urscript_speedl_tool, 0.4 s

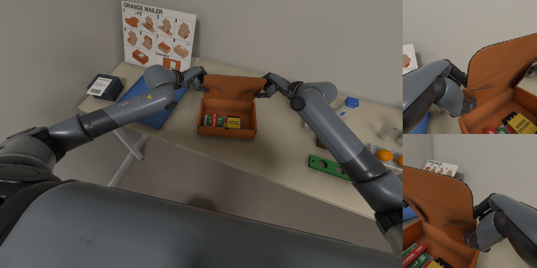R 217 491 473, -55 82 17, -7 -25 97, 0, tips 16 36 122, 24 57 123, 6 45 63, -14 43 56. L 24 488 495, 58 81 1, -33 25 -91, 0, tips 16 -36 122, 24 -54 123, 6 -45 64, -14 -43 57. Base. Camera 671, 0 87 50, 100 0 0

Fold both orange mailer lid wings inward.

speedl(in_tool([-0.004, -0.074, 0.027, -0.12, -0.07, -0.38]), a=5) # right
rq_move(255) # right
set_thumb([0.000, 0.005, -0.002]) # right
set_index([0.000, -0.004, 0.000]) # right
set_middle([0.000, 0.000, 0.000]) # right
set_ring([0.000, 0.000, 0.000]) # right
speedl(in_tool([-0.002, 0.075, 0.028, 0.12, -0.06, 0.39]), a=5) # left
rq_move(255) # left
set_thumb([-0.002, -0.002, -0.001]) # left
set_index([0.000, 0.000, 0.000]) # left
set_middle([0.000, 0.000, 0.000]) # left
set_ring([0.000, 0.000, 0.000]) # left
set_base([0.000, 0.000, 0.000])
